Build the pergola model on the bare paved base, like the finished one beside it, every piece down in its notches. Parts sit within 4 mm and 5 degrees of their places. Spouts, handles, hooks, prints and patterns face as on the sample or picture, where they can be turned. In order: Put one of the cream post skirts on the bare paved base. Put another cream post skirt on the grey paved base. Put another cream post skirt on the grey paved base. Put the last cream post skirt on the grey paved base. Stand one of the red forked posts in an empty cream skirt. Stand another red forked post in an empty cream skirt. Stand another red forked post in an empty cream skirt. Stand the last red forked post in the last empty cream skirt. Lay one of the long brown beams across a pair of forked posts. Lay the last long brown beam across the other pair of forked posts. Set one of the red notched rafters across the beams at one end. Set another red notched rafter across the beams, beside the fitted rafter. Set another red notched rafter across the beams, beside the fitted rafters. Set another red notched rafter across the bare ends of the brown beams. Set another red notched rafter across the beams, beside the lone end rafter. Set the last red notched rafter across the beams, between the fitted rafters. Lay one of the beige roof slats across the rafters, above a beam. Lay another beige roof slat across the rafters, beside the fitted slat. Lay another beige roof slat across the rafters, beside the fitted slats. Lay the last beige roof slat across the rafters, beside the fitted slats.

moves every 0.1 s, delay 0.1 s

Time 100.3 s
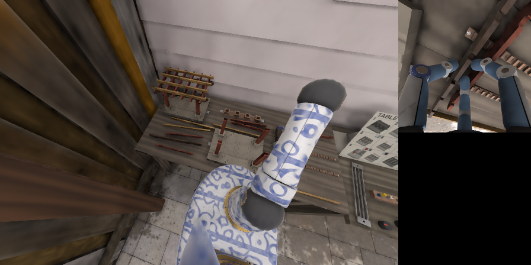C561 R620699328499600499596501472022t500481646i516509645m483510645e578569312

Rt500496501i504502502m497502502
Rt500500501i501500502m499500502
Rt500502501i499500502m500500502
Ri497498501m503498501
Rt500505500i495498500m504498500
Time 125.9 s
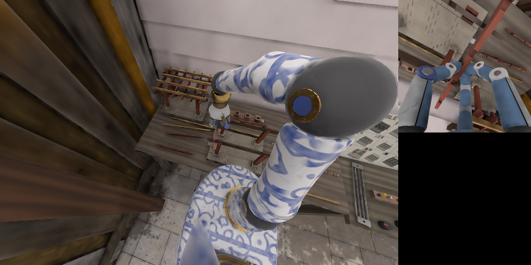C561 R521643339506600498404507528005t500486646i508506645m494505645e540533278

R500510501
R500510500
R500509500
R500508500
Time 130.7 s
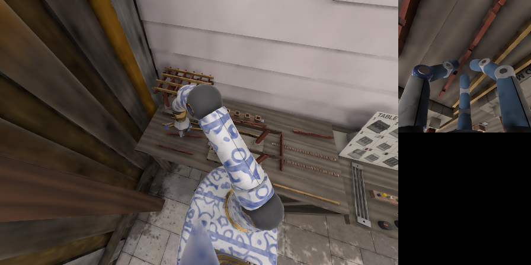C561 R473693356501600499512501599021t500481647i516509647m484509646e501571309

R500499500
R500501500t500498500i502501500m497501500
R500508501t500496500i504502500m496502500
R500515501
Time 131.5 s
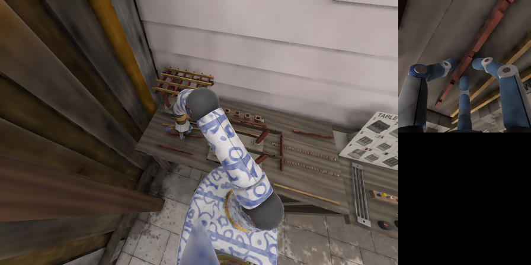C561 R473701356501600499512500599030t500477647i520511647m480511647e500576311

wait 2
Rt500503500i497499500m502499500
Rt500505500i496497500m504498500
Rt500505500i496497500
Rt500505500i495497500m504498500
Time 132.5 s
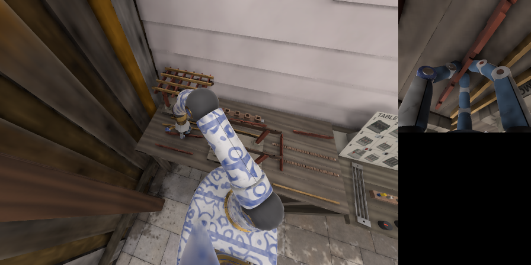C561 R473701356501600500512500599014t500486647i513508647m486508647e500576311

Ri500499499m503498499
Rt500505497i496497497m504497497
Rt500510496i493495495m507496496
Rm506496496
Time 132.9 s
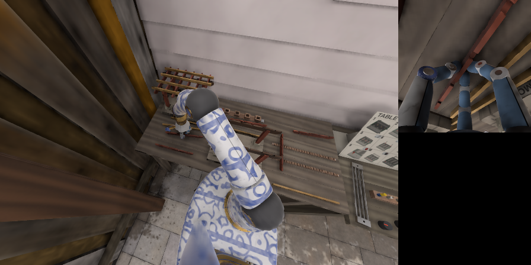C561 R473701356501600500512500599010t500486647i510507647m489506647e500576311

R500498500i494494496
R500491500t500507496i494494496m505495496
R501482500500499500500
R501470500499497500500
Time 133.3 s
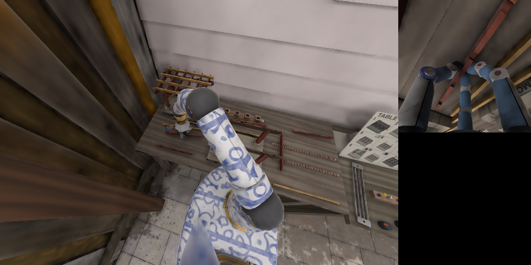C561 R473698356501600500512500599006t500488647i508507645m492507645e500575311

R500461500499494500500
R500455500499489500500
R501452499499484500500
R503452499499482500500
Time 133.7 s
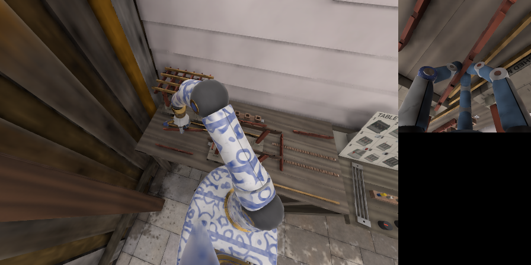C561 R473682356500600499500501600006t500487646i507506645m492507644e504566307

R504453499499481500500
R504453498499481499500
R505453498498481499500
R508454497498481500500
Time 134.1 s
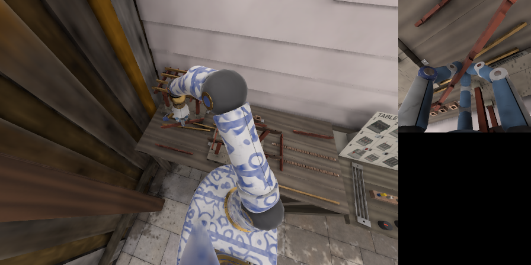C561 R474662355501600498473502596006t500487646i507506645m492507644e511555302

R511455496498481500500
R516457494499482499500
R522461493499482499500
R530471490499481499500
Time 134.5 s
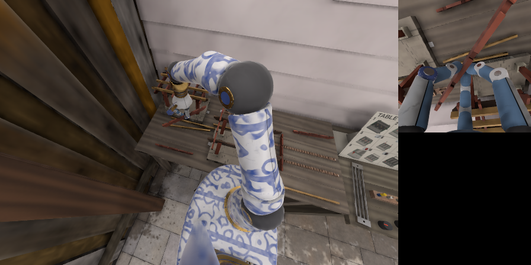C561 R479645354502600497450504587006t500487646i507506645m492507644e519547296

R537481488499481499500
R541491486498481499500
R543497485498481499500
R544500483499482499500
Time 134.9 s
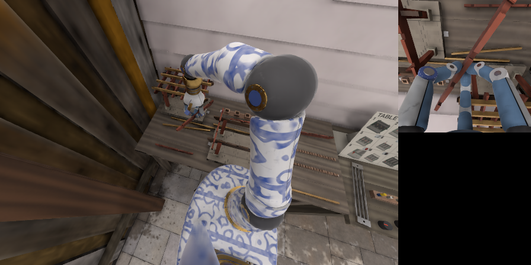C561 R496636348503600496426505567006t500487646i507506645m492507644e529539288

R543500482499482499500
R543500482499481498500
R544500484499481498500
R545501485499483499500
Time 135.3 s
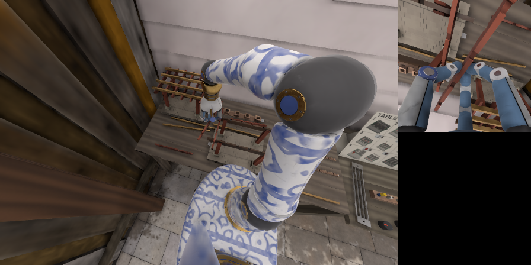C561 R512637342505600496412506548006t500487646i507506645m492507644e536534279

R544503486499486499500
R538509488500490499500
R530513490500495499500
R519515494
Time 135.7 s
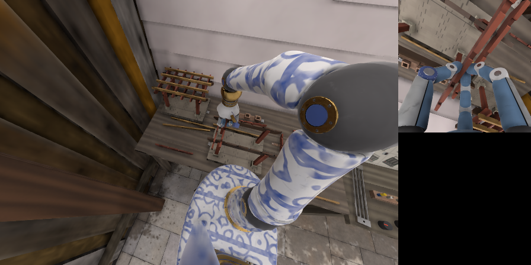C561 R531639336506600497404507528006t500487646i507506645m492507644e541531272

R509514497
R502509499
hold
hold
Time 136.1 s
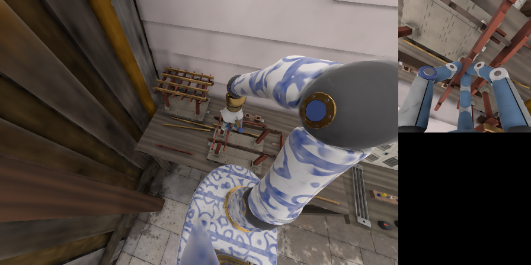C561 R535644334507600497404507528006t500487646i507506645m492507644e542532273

hold
hold
R500503500499500498500
R500507501498500496500
R500510501498500497500
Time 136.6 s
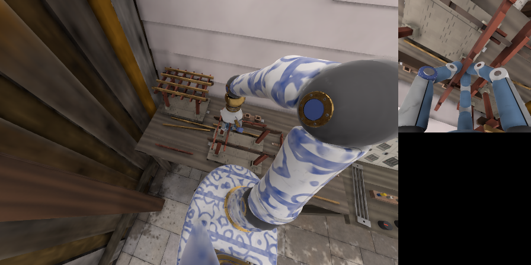C561 R535644335508600496404509528006t500487646i507506645m492507644e542532274

R500511500
R501510499
R500508499
R500504500
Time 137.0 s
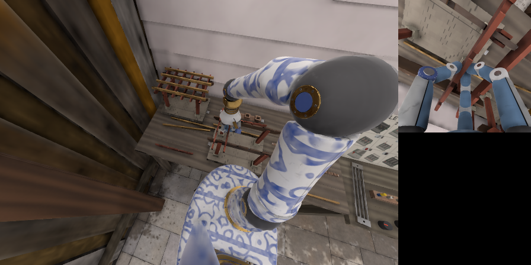C561 R535649335511599494405512528006t500487646i507506645m492507644e541533278

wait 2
Rt500506497i496496497m503496498
Rt500501498i502499499m498499500
Rt500496500i507502501m493502502
Rt500494500i509503502m491503502
Ri509503502m491503502
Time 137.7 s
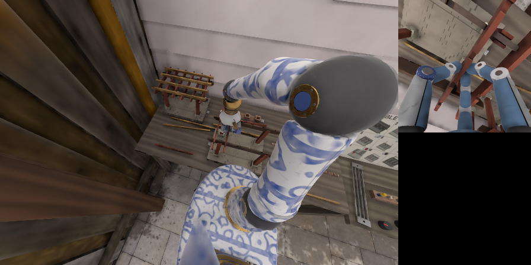C561 R535650335511599495405512528007t500486646i508507644m492507644e541533279

R500500500m495502501
R500495500i502501500m498501500
R499485501
R492478504500501500500m501500500
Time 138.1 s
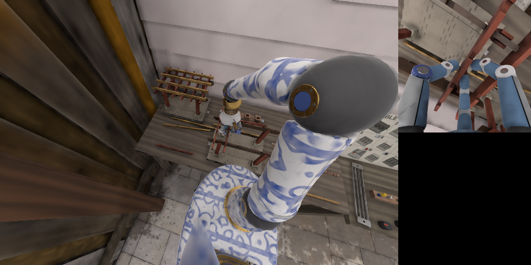C561 R535650334510599495405512528023t500481646i517510646m483510647e541533278

R480476510500504500500
R470477515500509500500
R466479516500514501500
R464484515501518502500
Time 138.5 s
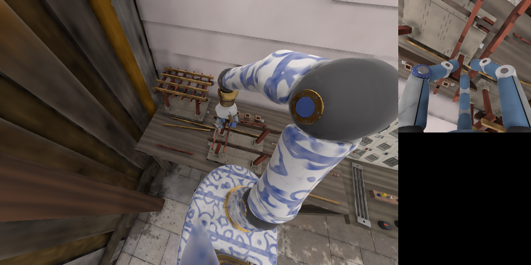C561 R528640338510599494407512534022t500481646i517510646m484510646e540533276

R463491512501519502500
R463501507501519501500
R464511501501519501500e484506511
R467520496501519501500
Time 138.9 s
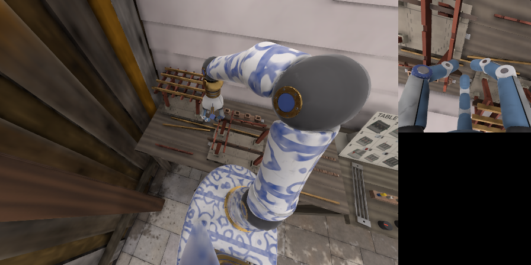C561 R512636343507599493419510557022t500481646i517510646m484510646e536535281

R470524493502519502500
R472527491502519502500
R472527491501519501500
R471527492501519501500
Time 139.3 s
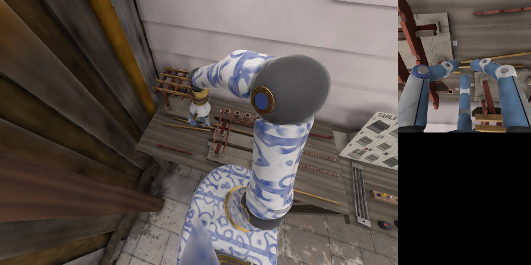C561 R499645340504600494437508578022t500481646i517510646m484510646e529538285

R471527493502519501500
R471526492502519501500
R471526492502520501500
R471527493502519501500
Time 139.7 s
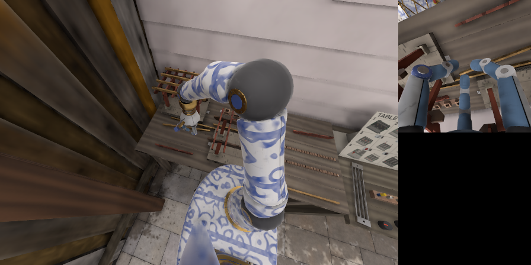C561 R487657337503600495461506592022t500481646i517510646m484510646e521542290

R472527493502519501500
R472527493502519500500
R472528493501519500500
R472529494501519500500
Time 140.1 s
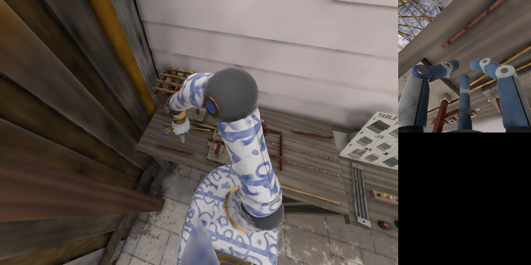C561 R475668334501600497488503599022t500481646i517510646m484510646e510548292

R474530494502519500500
R476531494502517501500
R478534494502514501500
R483532495501510500500
